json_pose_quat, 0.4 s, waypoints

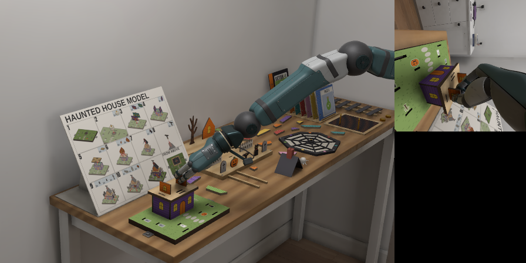R 716 -488 905, 11 -68 -73, 99 10 6, 0, tips 15 39 124, 20 53 126, 5 53 126. Base. Camera 1899 501 1620, -73 -58 -35, -63 77 3
{"arm": {"position": [0.716, -0.488, 0.905], "rotation": [0.290, 0.632, 0.681, -0.228], "gripper": 0.000, "thumb": [0.015, 0.039, 0.124], "index": [0.020, 0.053, 0.126], "middle": [0.005, 0.053, 0.126]}, "base": [0.000, 0.000, 0.000]}

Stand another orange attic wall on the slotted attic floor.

{"arm": {"position": [0.716, -0.488, 0.903], "thumb": [0.015, 0.046, 0.122], "index": [0.020, 0.049, 0.124], "middle": [0.005, 0.051, 0.125]}}
